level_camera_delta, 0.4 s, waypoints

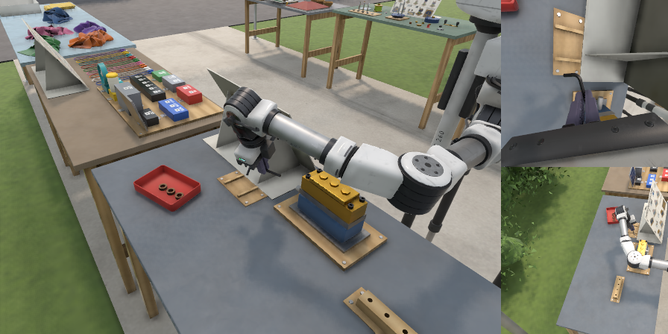R 35 507 712, 22 92 32, 52 -39 76, 5. Base. Camera 639, 0 58 82, 100 0 0

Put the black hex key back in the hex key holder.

R435549567479533519495 B500500500
